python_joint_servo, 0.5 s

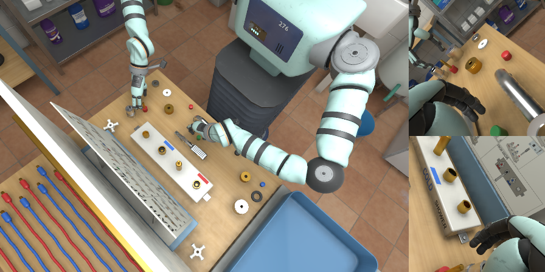R joints 57 74 -78 117 53 -42 59, 448 -220 81, 0 0 -100, 86 51 0, 45, tips 13 11 105, 21 68 105, 6 68 105. L joints 68 45 -88 110 69 -40 20, 374 22 47, 0 0 -100, -20 98 0, 35, tips 13 -16 105, 20 -63 105, 5 -63 105. Torso joints 272. Base. Camera 653 234 881, -32 -22 -92, -71 70 9
right.servo_j([1.000, 1.297, -1.365, 2.046, 0.926, -0.730, 1.025])
right.gripper.move(0.045)
right.move_thumb(0.013, 0.011, 0.105)
right.move_index(0.021, 0.068, 0.105)
right.move_middle(0.006, 0.068, 0.105)
left.servo_j([1.187, 0.782, -1.543, 1.923, 1.212, -0.699, 0.349])
left.gripper.move(0.035)
left.move_thumb(0.013, -0.016, 0.105)
left.move_index(0.020, -0.063, 0.105)
left.move_middle(0.005, -0.063, 0.105)
torso.move(0.272)
base.move(0.000, 0.000, 0.000)

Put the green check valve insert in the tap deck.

right.servo_j([1.001, 1.298, -1.365, 2.048, 0.927, -0.731, 1.026])
right.move_thumb(0.013, 0.010, 0.104)
right.move_index(0.020, 0.068, 0.105)
left.servo_j([1.145, 0.754, -1.553, 1.875, 1.173, -0.671, 0.324])
left.gripper.move(0.019)
left.move_thumb(0.013, -0.024, 0.105)
left.move_index(0.020, -0.054, 0.106)
left.move_middle(0.005, -0.055, 0.105)
